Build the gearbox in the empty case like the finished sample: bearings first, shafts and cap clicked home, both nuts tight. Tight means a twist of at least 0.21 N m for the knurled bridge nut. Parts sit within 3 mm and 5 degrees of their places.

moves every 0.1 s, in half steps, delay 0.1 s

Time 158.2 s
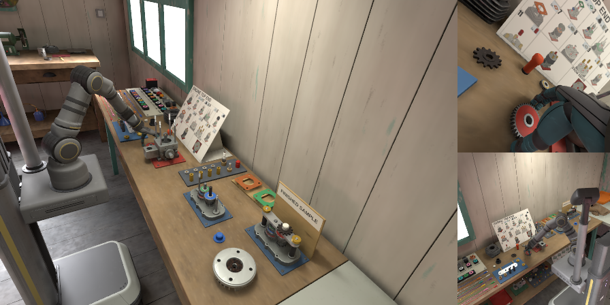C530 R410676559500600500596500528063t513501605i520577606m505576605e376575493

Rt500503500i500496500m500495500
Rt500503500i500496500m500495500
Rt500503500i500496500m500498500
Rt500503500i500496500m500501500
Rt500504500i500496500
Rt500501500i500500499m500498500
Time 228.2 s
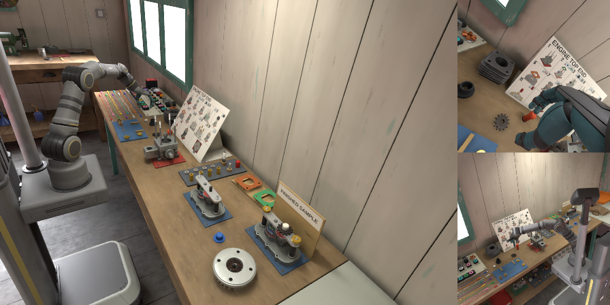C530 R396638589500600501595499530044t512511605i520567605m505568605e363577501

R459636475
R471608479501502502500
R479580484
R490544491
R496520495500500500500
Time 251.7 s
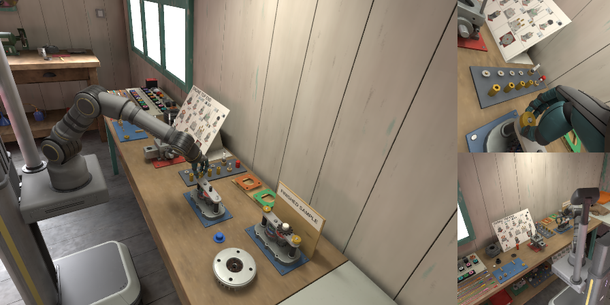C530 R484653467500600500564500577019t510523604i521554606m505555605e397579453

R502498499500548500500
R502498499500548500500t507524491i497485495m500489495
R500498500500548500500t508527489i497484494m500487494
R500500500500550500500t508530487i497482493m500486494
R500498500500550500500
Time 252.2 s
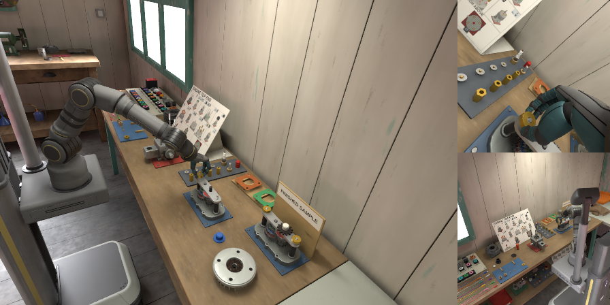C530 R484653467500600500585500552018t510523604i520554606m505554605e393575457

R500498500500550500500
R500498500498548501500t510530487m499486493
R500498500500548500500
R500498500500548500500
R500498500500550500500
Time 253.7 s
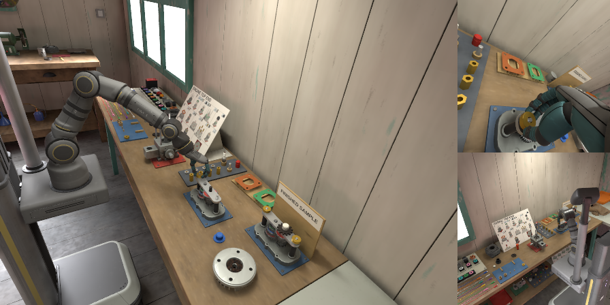C530 R484654467500600500599500484017t507524604i520553605m504554605e387573474

hold
Rt516531485
Rt513522492i498487495m500490496
Rt504507499i500496499m500497499
R500498500t500499500i500501500m500501500
Rt500499500m500501500
Rt501498500i499502500m500501500
Rt501498500i499502500m500502500
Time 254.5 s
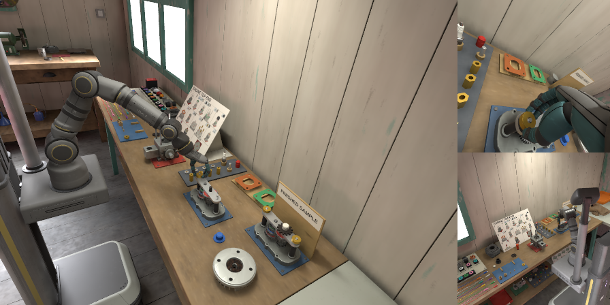C530 R484653467500600500599500485021t507522604i520556606m504556605e387573474

Rt502494500i500506500m500506500
Rt504490500i500511499m500511500
Rt504493500i501508499m501508500
Rm501504500
Rt502499500
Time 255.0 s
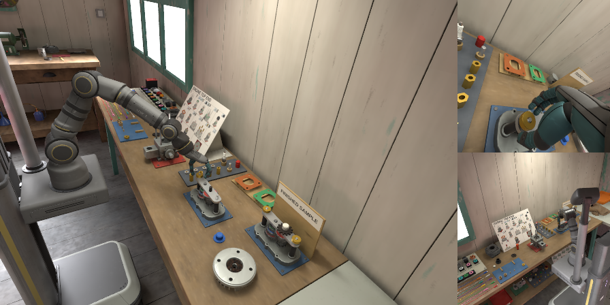C530 R484653467500600500599500485040t511513604i520566605m505566605e387573474

Ri500499500
hold
R500494500
R500486500
R500474500
R501464497500496500500
R507458491500484500500
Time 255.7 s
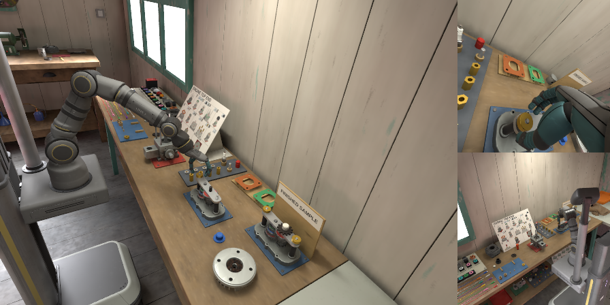C530 R484651467500600500599500485041t512512604i520565605m505566605e386572474

R512460481500472500500
R519470470500462500500
R524482461500458500500
R528494455500456500500
R530502455500456500500
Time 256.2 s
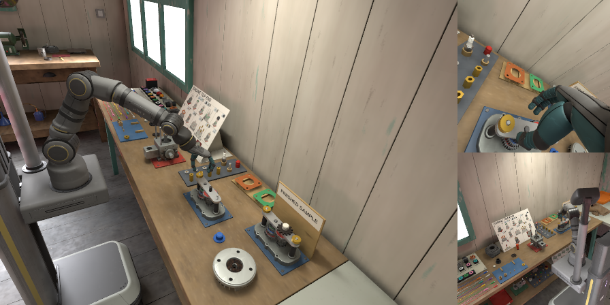C530 R488644460500600500599500511041t512512604i520565605m505566605e389572465

R530508455500458500500
R528510455500458500500
R527510453500458500500
R526510456499460498500
R525510459499466498500
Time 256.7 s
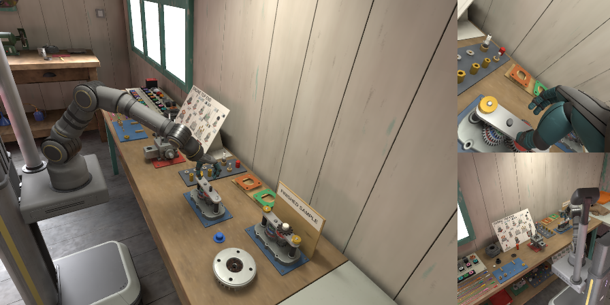C530 R494646451500600500591500541041t512512604i520565605m505566605e398579456

R523510464500474500500
R515506477
R507502489500494500500
hold
R500498500
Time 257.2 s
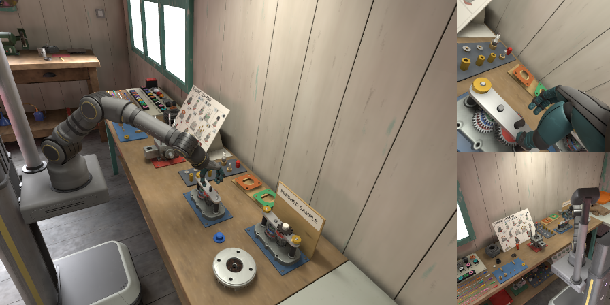C530 R496647446500600500586500551041t512512604i520565605m505566605e402584451

hold
R500498500
R500488500
R502472506
R509444524
R513424551500502500500
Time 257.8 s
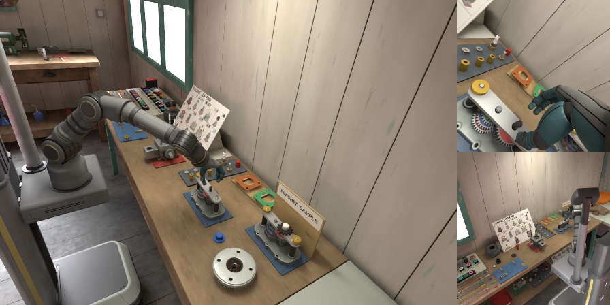C530 R497644446500600500586500551041t512512604i520565605m505566605e402583452

R506414590
R491420619500502500500
R475436644500502500500
R464456654500504500500
R457472659
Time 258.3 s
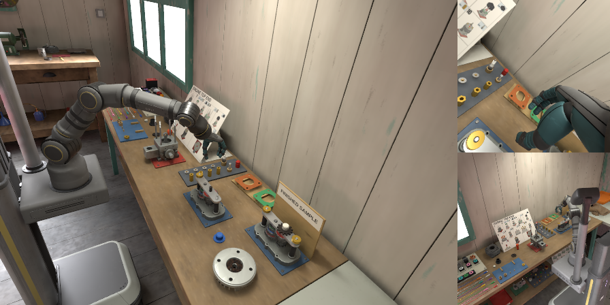C530 R495628471500600500587500550041t512512604i520565605m505566605e396577462

R451480659
R446482659500502500500
R444484658
R439484655500502500500
R433484651503502501500
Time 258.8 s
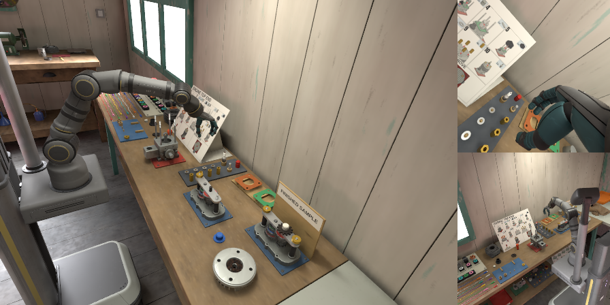C530 R485624502500600499588500548041t512512604i520565605m505566605e388573470

R425482648503504501500
R420484645
R412482642500504500500
R406484638
R397482630
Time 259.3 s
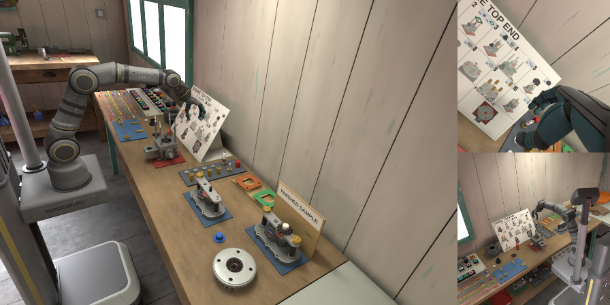C530 R467621537500600500589500546041t512512604i520565605m505566605e379571480

R390482622500502500500
R383482616
R376484608500504500500
R370484602
R364482593
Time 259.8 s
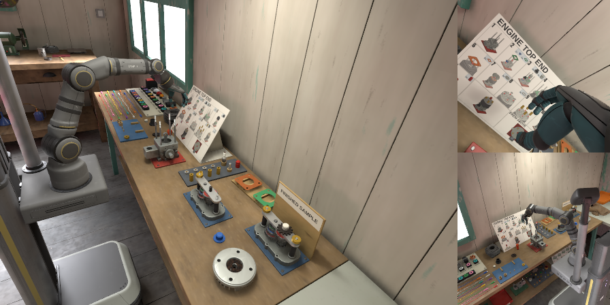C530 R442617562500600499590500544041t512512604i520565605m505566605e372571486

R359482587501502502500
R357486579
R354498572501504502500
R353516564
R361550546
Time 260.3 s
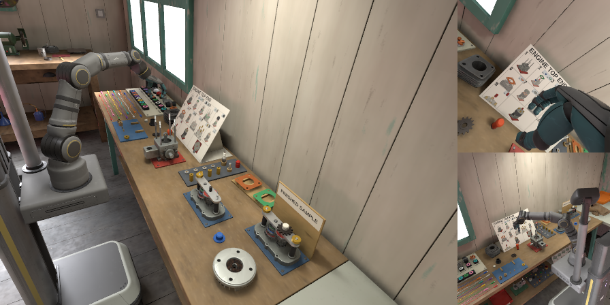C530 R414615579500600500590500543041t512512604i520565605m505566605e366571491

R374584528500502500500
R391616505500502500500
R405632486500504500500
R418638469
R425640460e468502501
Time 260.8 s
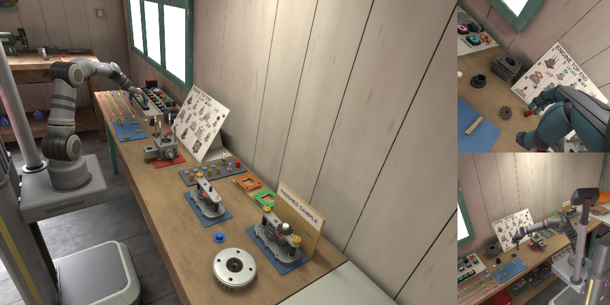C530 R389636583501600500591500541041t512512604i520565605m505566605e358572493

R435634456501502502500e468504506
R446622458
R461598465
R476570475
R488540485
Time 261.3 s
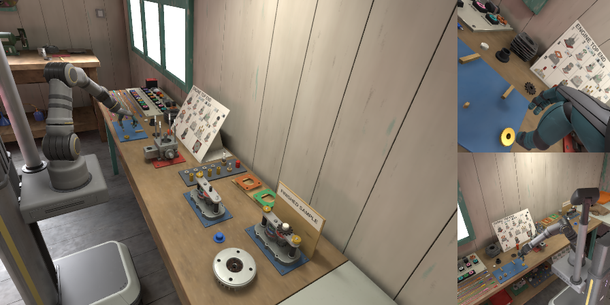C530 R376662575500600500592500540041t512512604i520565605m505566605e352573495

hold
hold
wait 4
R504498500
hold
hold
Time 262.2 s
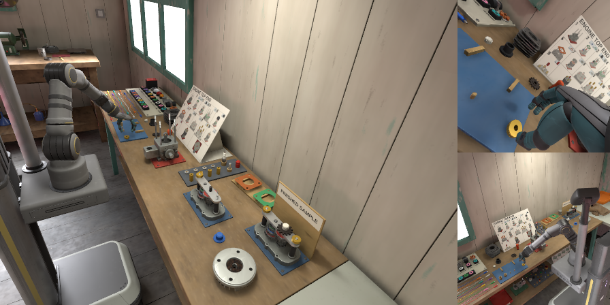C530 R375666574500600500592500540041t512512604i520565605m505566605e351574496

hold
hold
R497508497
R493518494
R491532493
R493538494
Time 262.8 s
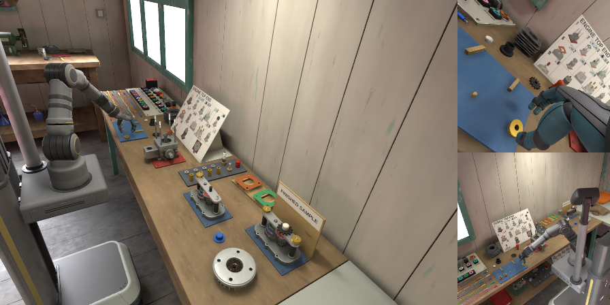C530 R374667573500600500592500540041t512512604i520565605m505566605e351574496

R497536497
R499530498
R501518497
hold
hold
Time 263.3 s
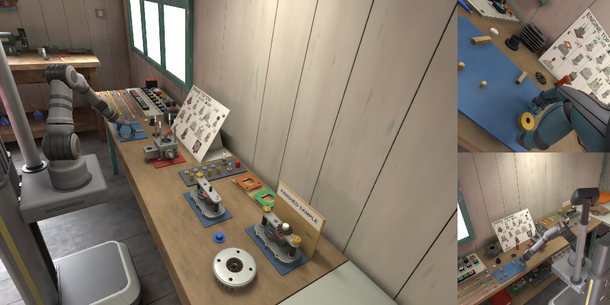C530 R373674573500600500592500540041t512512604i520565605m505566605e349577500

hold
Rt500503500i500498500m500497500
Rt500505500i500495500m500495500
Rm500495500
Rt500504500i500496500m500495500
Rt500504500i500496500m500495500
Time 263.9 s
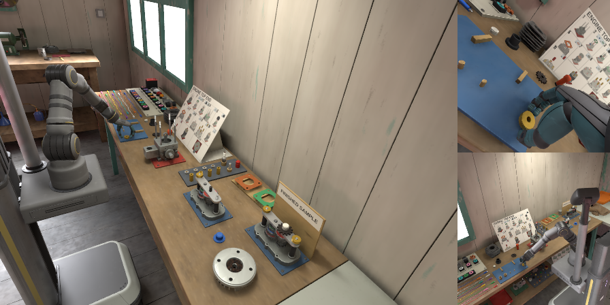C530 R373674573500600500592500540032t512517604i520561605m505561605e349577500

Ri500496500m500495500
Rt500503500i500496500m500495500
Rt500503500i500496500m500495500
Rt500503500i500496500m500495500
Rt500499500i500498500m500500499
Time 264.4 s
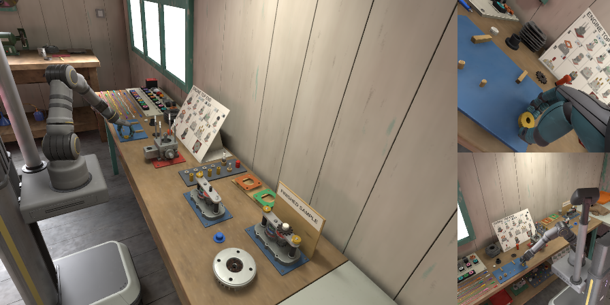C530 R373674573500600500592500540023t513520604i520556605m505555606e349576500

Rt501505499m500498498
Rt501511498i499497499m500496498
R502496499t501515497i499495499m500493498
R502486499t501513497i499495498
R505468502500498500500t501513496i499493498m500492497
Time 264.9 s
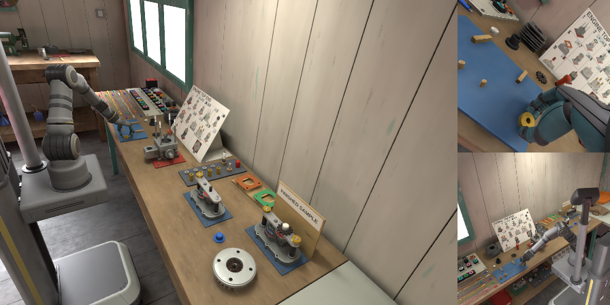C530 R373674573500600500592500540021t513521604i520555605m505555605e349576500

R518440515500494500500t501513497
R535414530500490500500
R553390544500486500500
R564372551502484499500
R572362550502482499500
